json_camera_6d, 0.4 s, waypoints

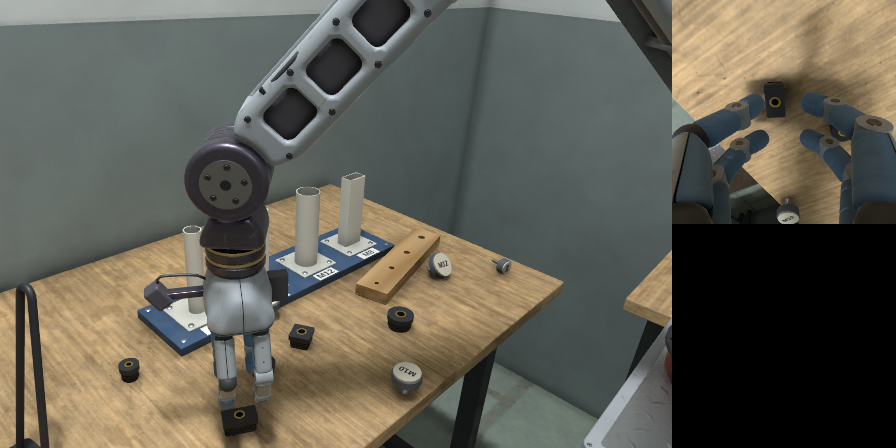R -108 175 623, -5 90 44, -28 -43 86, 30, tips 18 -23 146, 18 22 147, -18 22 147, -18 -23 147. Base. Camera 1261, 6 -90 -44
{"arm": {"position": [-0.108, 0.175, 0.623], "rotation": [-0.958, 0.085, -0.274, -0.283, -0.432, 0.856], "gripper": 0.030, "thumb": [0.018, -0.023, 0.146], "index": [0.018, 0.022, 0.147], "middle": [-0.018, 0.022, 0.147], "ring": [-0.018, -0.023, 0.147]}, "base": [0.000, 0.000, 0.000]}

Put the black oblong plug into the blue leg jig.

{"arm": {"position": [-0.110, 0.183, 0.622], "rotation": [-0.958, 0.083, -0.276, -0.284, -0.434, 0.855], "gripper": 0.031, "thumb": [0.018, -0.024, 0.147], "index": [0.018, 0.024, 0.147], "middle": [-0.018, 0.024, 0.147], "ring": [-0.018, -0.024, 0.147]}, "base": [0.000, 0.000, 0.000]}
